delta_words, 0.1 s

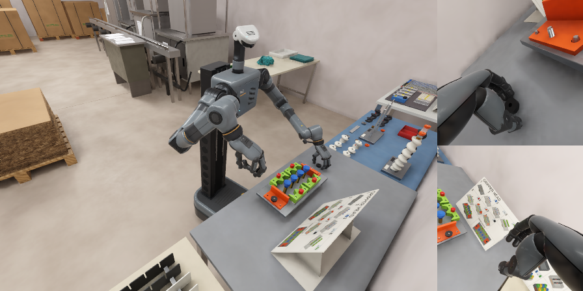R 115 487 510, 1 100 0, 88 -1 -48, 42, tips 17 18 123, 26 76 125, 6 76 125, -13 40 67. L 664 881 965, 1 100 -1, -57 1 82, 46, tips 17 -16 124, 26 -78 125, 6 -78 125, -13 -40 67. Base. Camera 898, 1 61 79, 100 -2 0

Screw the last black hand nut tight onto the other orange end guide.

R right 0 close 1t500500500i500500500m500500500r500500500 L right 0 close 2t500497500i499503500m500502500r500500500 B500500500
